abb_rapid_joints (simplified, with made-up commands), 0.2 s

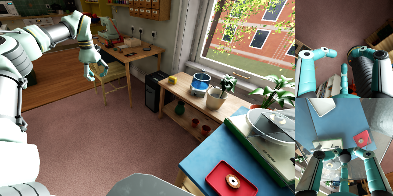R joints 126 59 -94 107 -119 142 86, 398 -332 302, 0 0 -100, 0 100 0, 15, tips 0 -13 144, 14 10 144, -13 10 145. L joints 119 56 -116 63 -115 118 -81, 529 511 207, 0 -1 -100, 70 -71 1, 40, tips 0 28 133, 24 -14 133, -24 -13 132. Torso joints 250. Base. Head 24 38. Camera 105 36 533, 72 32 -62, 41 -91 0
T_ROB_R: MoveAbsJ [126.2,59.5,-94.2,107.0,-119.4,142.1,86.1], v10, fine, tool0;
T_ROB_R: g_MoveTo 14.8;
T_ROB_R: Set_thumb [0.0,-12.6,143.9];
T_ROB_R: Set_index [13.9,10.0,144.3];
T_ROB_R: Set_middle [-13.2,9.8,144.6];
T_ROB_L: MoveAbsJ [119.0,55.7,-115.7,62.8,-114.8,117.8,-80.6], v10, fine, tool0;
T_ROB_L: g_MoveTo 39.7;
T_ROB_L: Set_thumb [0.0,28.1,132.8];
T_ROB_L: Set_index [23.5,-14.2,132.6];
T_ROB_L: Set_middle [-24.5,-13.3,132.3];
Set_torso [249.6];
Set_base [0.0,0.0,0.0];
Set_head [24.0,38.0];

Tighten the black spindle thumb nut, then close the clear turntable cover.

T_ROB_R: MoveAbsJ [126.5,59.4,-94.3,106.9,-119.4,142.3,85.9], v300, fine, tool0;
T_ROB_R: g_MoveTo 41.8;
T_ROB_R: Set_thumb [3.0,16.4,123.8];
T_ROB_R: Set_index [-32.5,-14.6,82.8];
T_ROB_R: Set_middle [32.8,-13.2,92.5];
T_ROB_L: MoveAbsJ [119.0,55.7,-115.7,62.9,-114.8,117.8,-80.5], v400, fine, tool0;
T_ROB_L: g_MoveTo 39.4;
T_ROB_L: Set_thumb [0.0,28.0,132.8];
T_ROB_L: Set_index [23.6,-15.0,132.9];
T_ROB_L: Set_middle [-24.6,-13.5,132.2];
Set_base [0.0,0.0,4.7];
